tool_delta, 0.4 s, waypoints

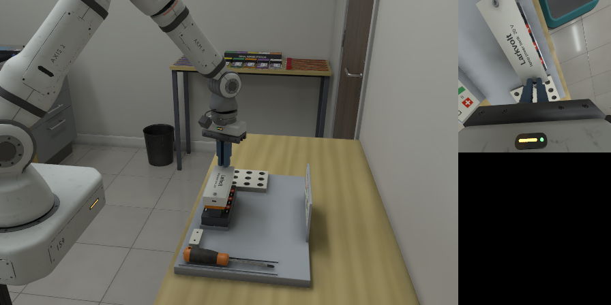R -12 502 1015, -1 100 0, -89 0 46, 7. Base. Camera 1440, 0 42 91, 100 0 0

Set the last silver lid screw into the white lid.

R500500508500500500498
